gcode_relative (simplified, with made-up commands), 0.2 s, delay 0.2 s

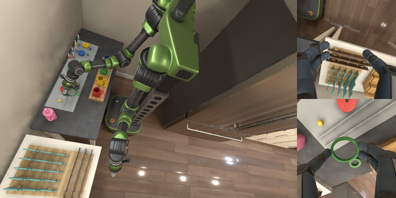R 507 201 973, 0 -1 -100, -44 -90 1, 55, tips 0 -40 145, 12 31 147, -12 33 147. L 117 632 1091, 0 0 -100, -22 97 0, 70, tips 0 44 146, 12 -43 147, -12 -43 147. Base. Camera 213 655 2012, -24 -46 -85, -94 -13 33

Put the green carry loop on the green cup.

T1 G91 G1 X-25.0 Y-51.3 Z3.1 A0.0 B0.0 C0.0 S40.0
T2 G91 G1 X0.0 Y0.0 Z0.0 A0.0 B0.0 C0.0 S70.1
